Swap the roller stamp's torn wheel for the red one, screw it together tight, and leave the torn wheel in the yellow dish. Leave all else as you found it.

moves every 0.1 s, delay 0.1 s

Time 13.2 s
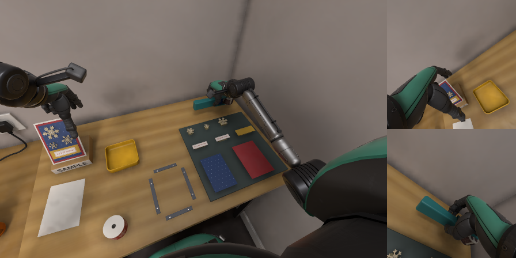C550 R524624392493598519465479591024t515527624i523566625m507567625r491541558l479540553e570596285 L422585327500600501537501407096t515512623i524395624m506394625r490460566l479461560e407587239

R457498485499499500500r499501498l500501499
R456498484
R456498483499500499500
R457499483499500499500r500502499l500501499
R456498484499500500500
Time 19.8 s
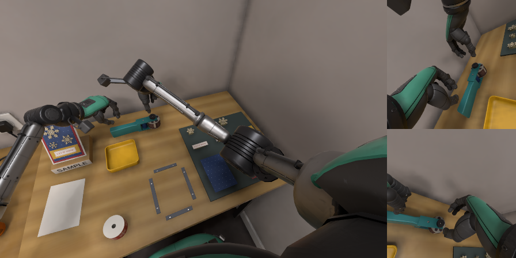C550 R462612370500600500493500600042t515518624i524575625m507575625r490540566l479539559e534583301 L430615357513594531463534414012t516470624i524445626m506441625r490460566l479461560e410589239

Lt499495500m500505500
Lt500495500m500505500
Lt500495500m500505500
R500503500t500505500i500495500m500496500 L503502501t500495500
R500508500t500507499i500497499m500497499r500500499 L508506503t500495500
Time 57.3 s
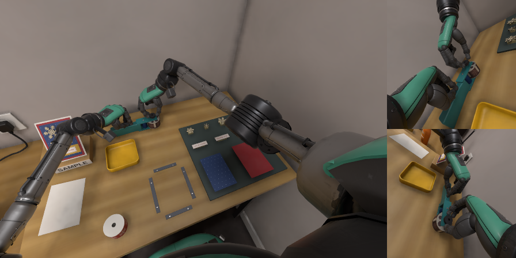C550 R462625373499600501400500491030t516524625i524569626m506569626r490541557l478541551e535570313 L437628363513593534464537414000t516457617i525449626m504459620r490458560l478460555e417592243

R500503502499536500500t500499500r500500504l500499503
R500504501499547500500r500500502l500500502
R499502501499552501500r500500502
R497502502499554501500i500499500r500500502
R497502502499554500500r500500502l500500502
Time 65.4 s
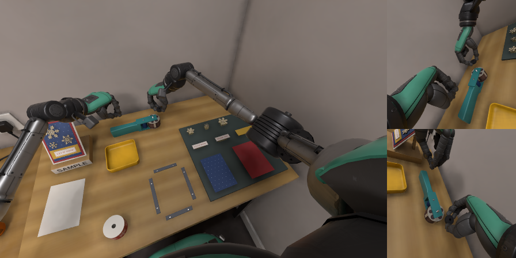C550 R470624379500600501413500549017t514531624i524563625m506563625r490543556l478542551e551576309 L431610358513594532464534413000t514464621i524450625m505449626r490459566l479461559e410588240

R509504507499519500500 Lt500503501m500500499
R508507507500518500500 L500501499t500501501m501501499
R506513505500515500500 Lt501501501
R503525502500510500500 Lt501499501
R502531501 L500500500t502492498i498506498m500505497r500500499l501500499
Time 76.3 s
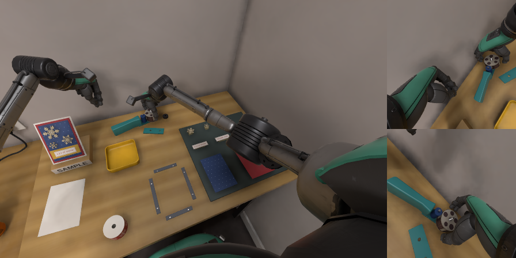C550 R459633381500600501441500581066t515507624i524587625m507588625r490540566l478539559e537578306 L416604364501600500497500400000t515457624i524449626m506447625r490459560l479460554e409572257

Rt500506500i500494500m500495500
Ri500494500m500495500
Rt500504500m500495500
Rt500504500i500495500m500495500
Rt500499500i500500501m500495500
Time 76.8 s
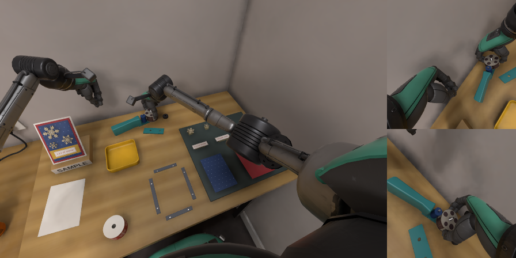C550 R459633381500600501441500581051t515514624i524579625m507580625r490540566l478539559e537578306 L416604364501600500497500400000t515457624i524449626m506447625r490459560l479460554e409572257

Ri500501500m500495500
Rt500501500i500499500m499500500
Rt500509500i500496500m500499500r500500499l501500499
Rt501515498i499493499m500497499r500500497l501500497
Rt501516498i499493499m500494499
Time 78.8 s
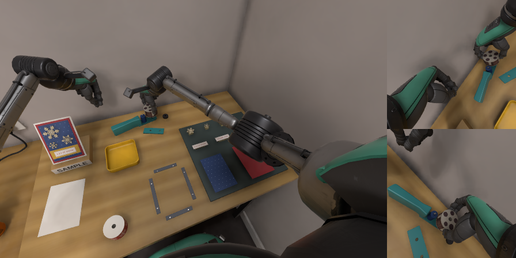C550 R459624381500600501441500581046t515516624i524577625m506577625r490542556l478542551e539577307 L416604364501600500497500400000t515457624i524449626m506447625r490459560l479460554e409572257

R501474494
R501477482
R501485468500499500500
R502493456e522514492
R502496449499499500500
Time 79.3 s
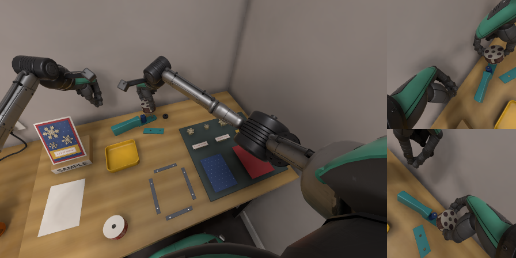C550 R459614372500600501441499581046t515516624i524577625m506577625r490543556l478542551e546580306 L416604364501600500497500400000t515457624i524449626m506447625r490459560l479460554e410572257

R498499447499499500500
R493500448499498499500
R482500451499498499500
R473499454
R468499457499499500500
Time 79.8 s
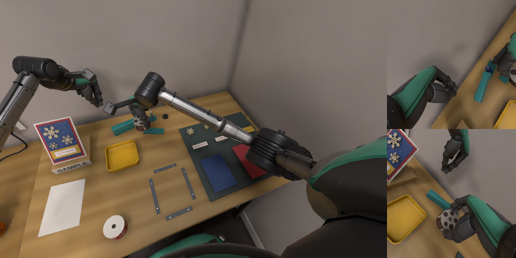C550 R455614347500600501439500579046t515516624i524577625m506577625r490543556l478542551e547587301 L416604364501600500497500400000t515457624i524449626m506447625r490459560l479460554e409572257

R469499460499498500500
R475499469
R483498479
R492499490
R497499497
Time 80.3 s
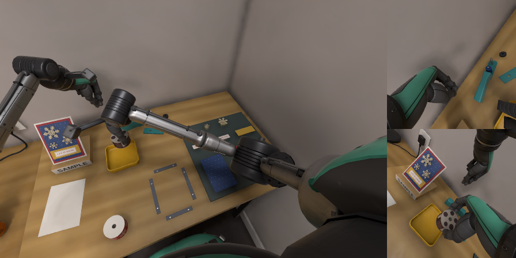C550 R442613331500600500438500578046t515516624i524577625m506577625r490543556l478542551e538588298 L416604364501600500497500400000t515457624i524449626m506447625r490459560l479460554e410572257

hold
hold
hold
R498507499
R496516498
R493526496e499504496
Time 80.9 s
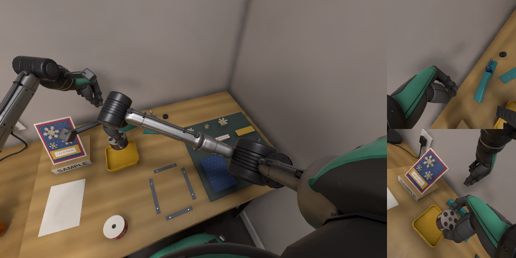C550 R441616331500600500438500578046t515516624i524577625m506577625r490543556l478542551e538589297 L416604364501600500497500400000t515457624i524449626m506447625r490459560l479460554e409572257

R492530496
R494529497
R497524498
R499520499
R500517500
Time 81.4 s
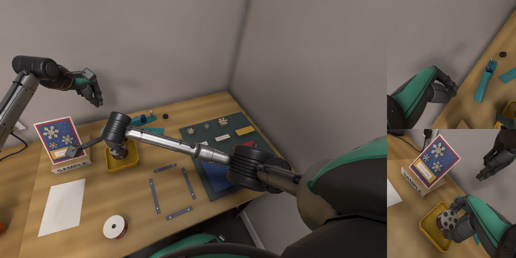C550 R439630330500600500438500578046t515516624i524577625m506577625r490543556l478542551e537591294 L416604364501600500497500400000t515457624i524449626m506447625r490459560l479460554e409572257

R500513499
R501510500
R500505500
hold
hold
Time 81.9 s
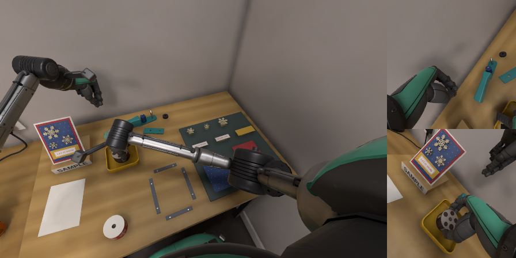C550 R439634330500600500438500578046t514516624i524577625m506577625r490543556l478542551e537592293 L416604364500600500497500400000t515457624i524449626m506447625r490459560l479460554e409572257

Rt502515498m500494499 Li500502499
hold
R501501500t501508499i500496499m500497499
R501500500t499500500i500499500m500499500 Li499503499
R500499500t500499500i500501500m500501500
R500500500t500498500i500502500m500502500
Rt500499500i500503500m500503500
Rt500498500i500503500m500503500
R500498500t500494500i500506500m500506500r500499504l500499503
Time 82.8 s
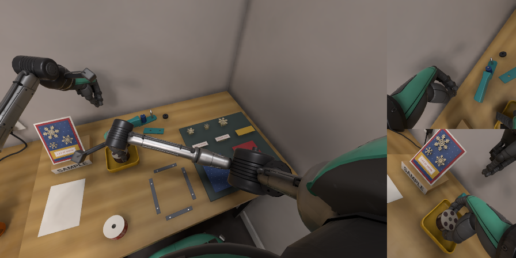C550 R439634330500600500438500578052t514513624i524580625m506580625r490543556l478542551e537592293 L416604364501600500497500400000t515457624i524449626m506447625r490459560l479460554e409572257

R500495500m500506500
R501487499i500504500r500498507l501498506
R501476497l500499504
R503472487r500500503l500500503
R505476472r500500502l500500502
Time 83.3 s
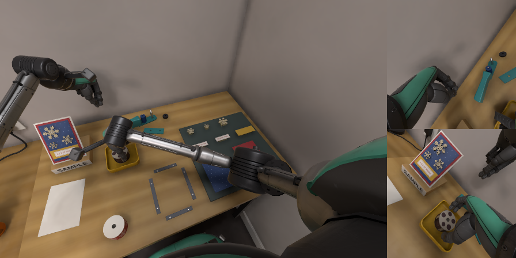C550 R439627329500600500438500578063t514507624i524586625m506586625r490541563l478540557e538591294 L416604364501600500497500400000t515457624i524449626m506447625r490459560l479460554e409572257

R509486458r500500502e508507494
R510492449
R511496445r500500502l501500501
R511497443r500499501
R511497442
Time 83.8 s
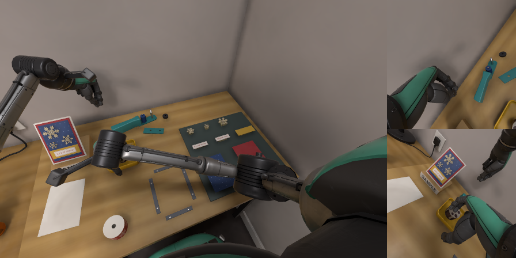C550 R443621306500600500438500578063t514507624i524586625m506586625r490541565l479540558e542596288 L416604364501600500497500400000t515457624i524449626m506447625r490459560l479460554e409572257

R511497442l500499501e501510483
R511497443e499509484
R511497444e498508483
R509498451
R507498463
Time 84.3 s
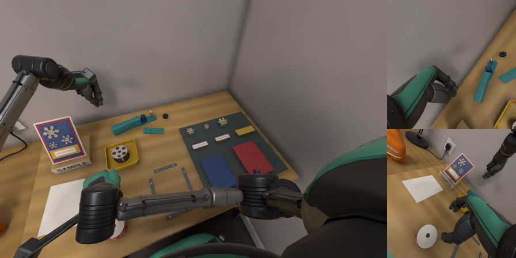C550 R449619277500600500438500578063t514507624i524586625m506586625r490540566l478539560e542601279 L416604364501600500497500400000t515457624i524449626m506447625r490459560l479460554e409572257

R504499478
R502499491
hold
hold
hold
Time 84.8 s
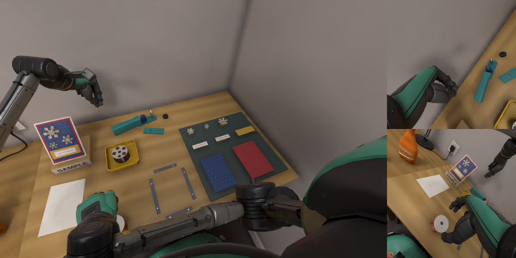C550 R450619270500600500437500578063t514507624i524586625m506586625r490540566l478539560e541602277 L416604364501600500497500400000t515457624i524449626m506447625r490459560l479460554e409572257

hold
Lt501498499i499500500m500501499
Lt500510502i501487503m499507492
Lt500526504i499467504m498514476r500500502l500500501
Lt498546500i494453499m499511461r500501504l500501502
Lt501539499i493462497m500504462r500501505l500502503
Lt501531496i494475495m501496474l501502503
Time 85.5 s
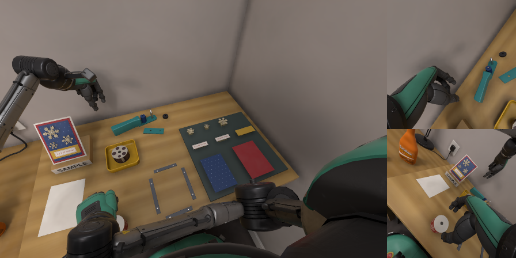C550 R450619270500600500437500578063t514507624i524586625m506586625r490540566l478539560e541602277 L416604364501600500497500400038t514489627i521411628m505461593r490460563l479460556e409572257

Lt501517497i496489497m501497488
Lm501498495l500500502
hold
R500503500t501497500i500504500m500504500 L503501500t500491501i499506501l500499501
R500510501 L509504500t500488501i499512501
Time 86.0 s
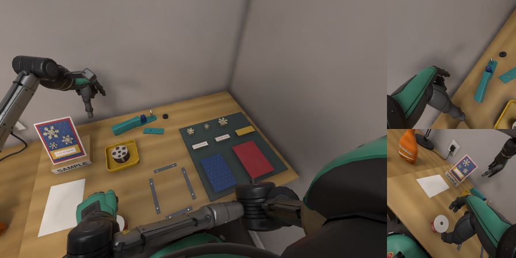C550 R450619270500600500437500578064t514507624i524586625m506586625r490540566l478539560e541602277 L416604364501600500497500400071t515512623i516395624m506457574r490460566l479462559e410572257

R500519502 L519509499t500486500i500516498
R501527502 L529513499t500489495i500514493
R501529502t500499500 L535517500500500501500t500488489i500513486
R501526501 L538518500t501488484i501511485
R500519501e505500501 L540519499t501490487i501508490
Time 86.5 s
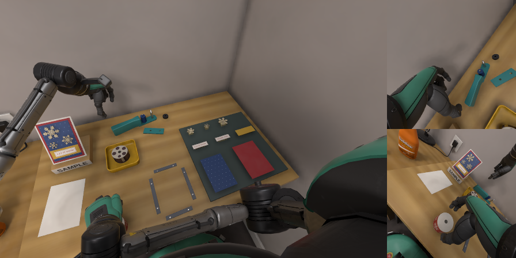C550 R450630271500600500437500578070t515504624i524589625m506590625r490540566l478539560e546603275 L429610364500600500497500400038t516490617i515419615m506457574r490460566l479461559e415577257

R500513500 L540519499t500495492i501503495
R500507500 L539519499t500497497i500502499
R500503500 L539518500i500503499
L539519499i500501500
L538518499t500499500
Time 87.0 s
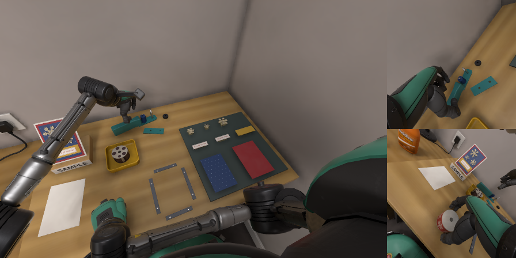C550 R450635271500600500437500578071t515504624i524589625m506590625r490540566l478539560e547603276 L449619363500600500497500400026t516482607i516426607m506457574r490460566l479461559e424582259

L533516499
L524512500
L514506500
L505502500
hold
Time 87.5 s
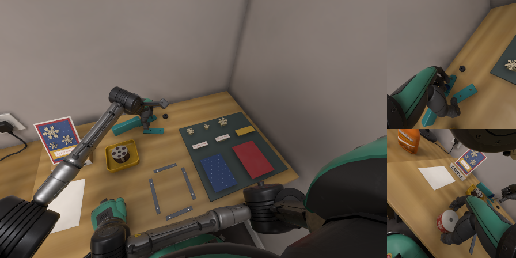C550 R450635271500600500437500578071t515504624i524589625m506590625r490540566l478539560e547603276 L461626363500600500497500400026t516482607i516425607m506457574r490460566l479461559e430583259

L500500500
hold
hold
L501507500
L501516499
L502526499
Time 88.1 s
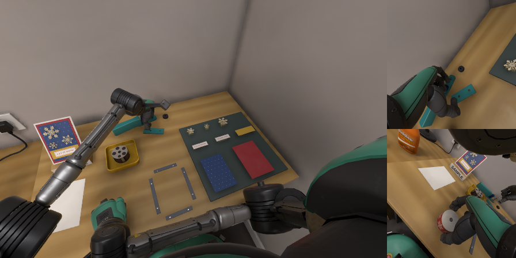C550 R450635271500600500437500578071t515504624i524589625m506590625r490540566l478539560e547603276 L462629363500600500497500400026t516482607i516425607m506457574r490460566l479461559e430584259

L501530499
L501528500
L501521500
L501514500
L500509499
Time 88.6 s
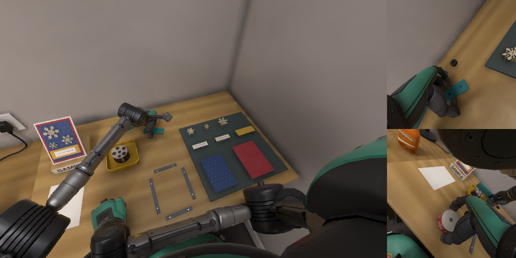C550 R450635271500600500437500578071t515504624i524589625m506590625r490540566l478539560e547603276 L462641363500600500497500400026t516482607i516425607m506457574r490460566l479461559e433586258

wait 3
L500500500
hold
hold
L500500500
hold
L500501500
hold
hold
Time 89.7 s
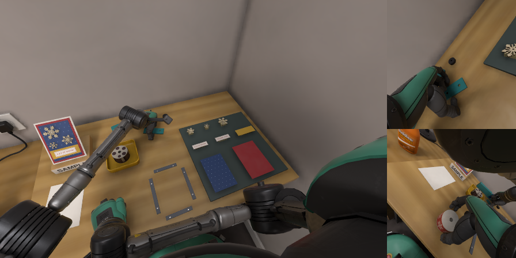C550 R450635271500600500437500578071t515504624i524589625m506590625r490540566l478539560e547603276 L462642363500600500497500400026t516482607i516425607m506457574r490460566l479461559e434586258

hold
L500501500
Li500499501
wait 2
Lt500495500i500504501
hold
Li501505500
Li501505500
Li501505500
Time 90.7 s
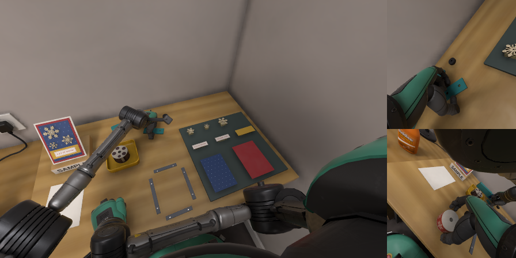C550 R450635271500600500437500578071t515504624i524589625m506590625r490540566l478539560e547603276 L462642363500600500497500400018t516477607i517430607m506457574r490460566l479461559e434586258

Lt501498500i500505501
Lt501497500i500504501
Lt501496500i500505501
Lt500499499i500501499
L500501499t500498498i501503498m500500497r500499498l500500498
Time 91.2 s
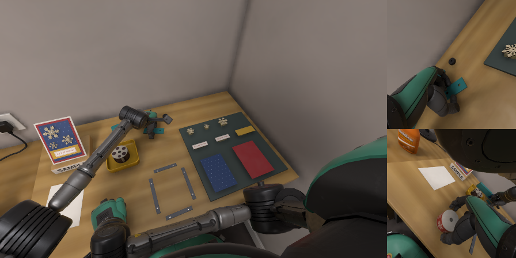C550 R450635271500600500437500578071t515504624i524589625m506590625r490540566l478539560e547603276 L462642363500600500497500400015t517475607i517434608m506457574r490460566l479461559e434586258

Lr500500497
L500500500t500496499i501505499m500500497l501500497
Lm500500497r500500497
Lm500500497r500500497l501499498
Lm500500497l500500498
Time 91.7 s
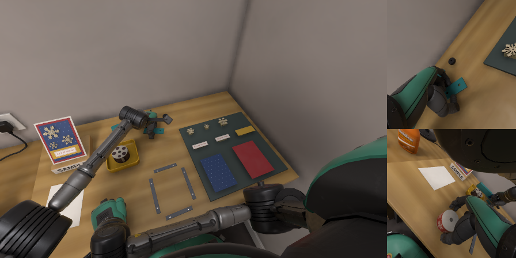C550 R450635271500600500437500578071t515504624i524589625m506590625r490540566l478539560e547603276 L462642363500600500497500400014t517475607i518434608m506457569r491460562l479461556e434586258

Lm500500497r500500497l500500498
hold
Lm500500497r499499498l500499498
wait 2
L500499500m500499499r500499499l500499499
L500497500
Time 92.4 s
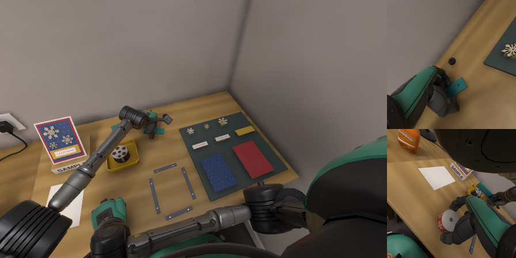C550 R450635271500600500437500578071t515504624i524589625m506590625r490540566l478539560e547603276 L462642363500600500497500400014t517474607i518434608m506456565r490459558l478459553e434586258

L500494500
L500491500
L500487500
L500483500
L500479500
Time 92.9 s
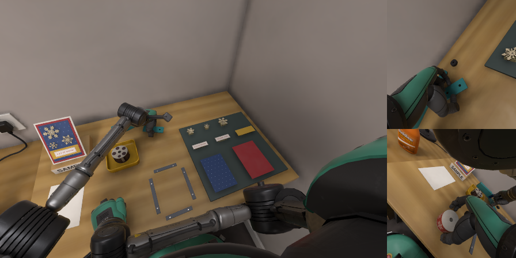C550 R450635271500600500437500578071t515504624i524589625m506590625r490540566l478539560e547603276 L462637363500600500497500400015t517474607i518434608m506456564r490458558l478459552e433586258

L500476500
L500474500
L500474500
L500480500
L500486500
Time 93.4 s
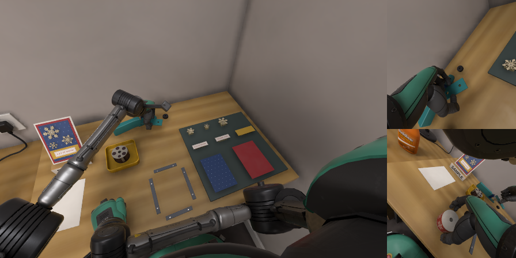C550 R450635271500600500437500578071t515504624i524589625m506590625r490540566l478539560e547603276 L462625363500600500497500400015t517474607i518434608m506456564r490458558l478459552e430584259

hold
hold
L500500500
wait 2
Rt500505500i500495500m500495500 L494497500
L486493500
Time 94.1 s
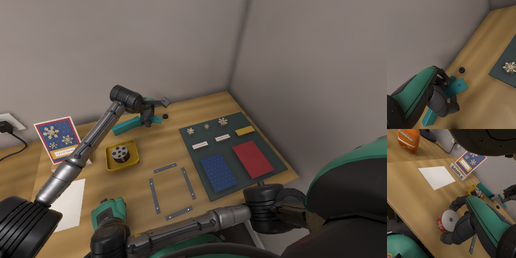C550 R450635271500600500437500578070t515504624i524589625m506590625r490540566l478539560e547603276 L462624363500600500497500400015t517474607i518434608m506456564r490458558l478459552e430584259

Rt500505500i500495500m500495500 L475488500
Rt500505500i500495500m500495500 L467485499500501500500
Rt500505500i500495500m500495500 L462483499
Ri500495500m500495500 L462482499
Rt500504500i500495500m500495500 L462483499
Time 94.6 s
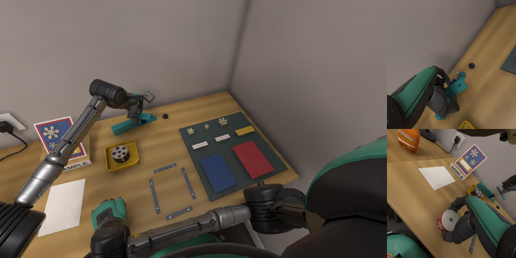C550 R450635271500600500437500578054t515512624i524581625m506581625r490540566l478539560e547603276 L447617363500600500496500400015t517474607i518434608m506456564r490458558l478459552e422581258

Rt500504500i500495500m500495500 L462483499
Rt500504500i500495500m500496500 L462482499
Rt500499500i499500500m500499500 L462482499
Rt500505500i499498500m500499500 L462483499
Rt500512499i499496499m500497499r500500497l501501498 L463484499e483488498
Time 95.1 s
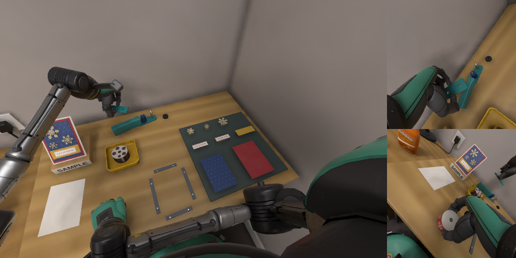C550 R450635271500600500437500578049t515513624i524577625m506577625r490540566l478539560e547603276 L428608362500600500496500400015t517474607i518434608m506456564r490458558l478459552e413577256

Rt501516498i500493499m500494499 L470486499
Rr500500497l501501497 L480491499
R500498500t501515498i500491499m500492499r500500497l501500497 L491495500
R500496500m500492498r500500497
R500488500r500500497l500500498 L500499500
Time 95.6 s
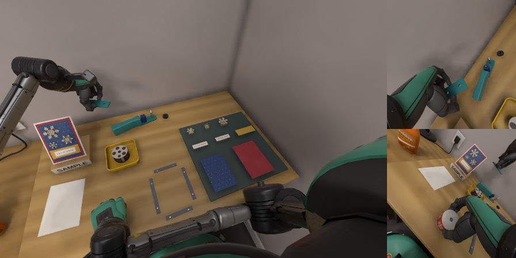C550 R451635271500600500437500578046t515515624i524577625m506577625r490540562l479540556e547603276 L417603362500600500496500400015t517474607i518434608m506456564r490458558l478459552e409574256

R500479500r500500497l500500498
R501469504
R502464510i499492499r500501497l500501498
R504468526e498492516
R507478541500501500500e506490521
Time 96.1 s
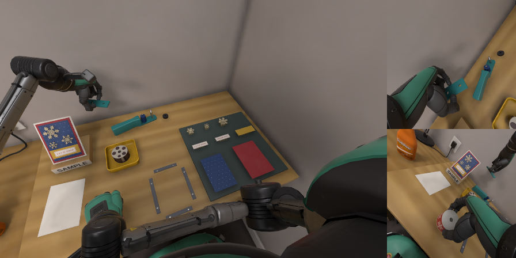C550 R451622273500600500437500578046t515515625i524576625m507576625r491540558l479540553e544601279 L417603362500600500496500400015t517474607i518434608m506456564r490458558l478459552e409574256

R509486553r499501499l500501498
R509489557 Lt499497498i501506497r500499500
R509489559
R509489559501501500500t502515498r500502499
R509490559
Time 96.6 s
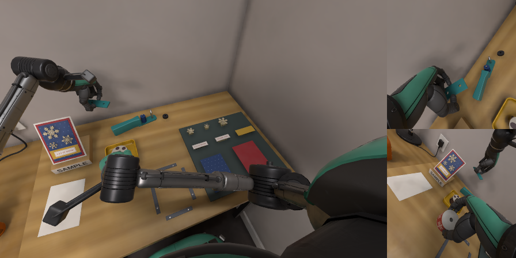C550 R455615301500600500438500579046t515515625i524576625m507576625r490541556l478541551e551596289 L417603362500600500496500400015t517474607i518434608m506456564r490458558l478459552e409574256

R509490559e510486520
R509492559500501500500e508485519
R509494558e506486517
R509498558e505487514
R509502559501501500500e503488513
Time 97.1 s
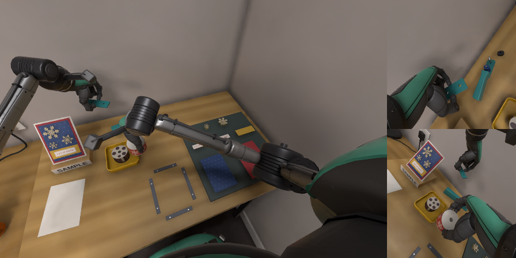C550 R460611331500600499439501580046t516515625i524576625m507576625r490543556l478541551e554589298 L417603362500600500496500400015t517474607i518434608m506456564r490458558l478459552e409574256

R509504559e501488513
R509505559e498488513
R508505559500501501500e495487513
R508505559
R508506558501501500500
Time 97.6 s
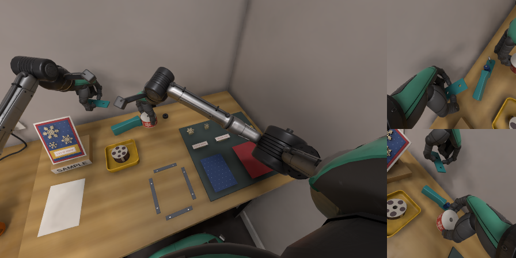C550 R464613361500600499441501580046t516515625i524576625m507576625r490543556l478541551e552582305 L417603362500600500496500400015t517474607i518434608m506456564r490458558l478459552e409574256

R508505555501501500500
R507504544
R504503531
R502502516
hold
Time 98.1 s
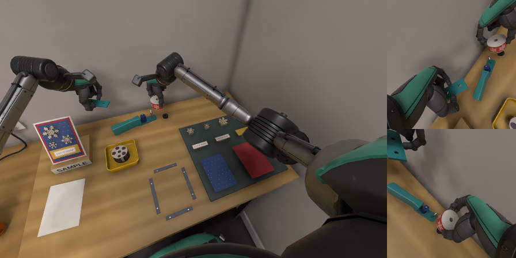C550 R468616383500600499441501581046t516515625i524576625m507576625r490543556l478541551e546576309 L417603362500600500496500400015t517474607i518434608m506456564r490458558l478459552e409574256

hold
hold
hold
Rt500515498
hold
hold
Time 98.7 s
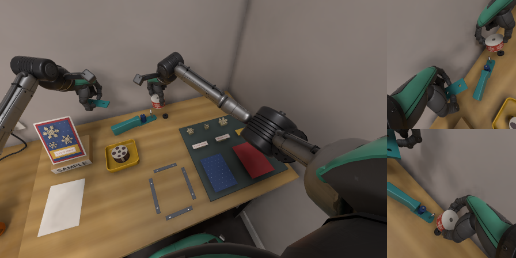C550 R468616384500600500441500581046t516515625i524576625m507576625r490543556l478541551e546576309 L417603362500600500496500400015t517474607i518434608m506456564r490458558l478459552e409574256

R497500499
R493501498
R486502496
R481504494
R480505494
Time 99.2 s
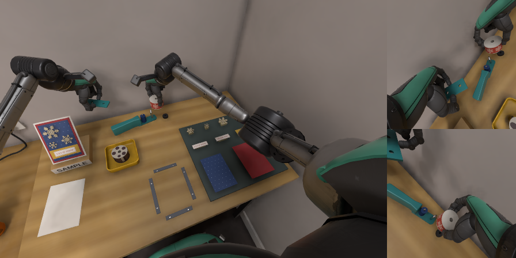C550 R464617383500600500441500581046t515515625i524576625m507576625r490543556l478541551e542576309 L417603362500600500496500400015t517474607i518434608m506456564r490458558l478459552e409574256

R484507495
R491506497
R496505498
hold
R500501500
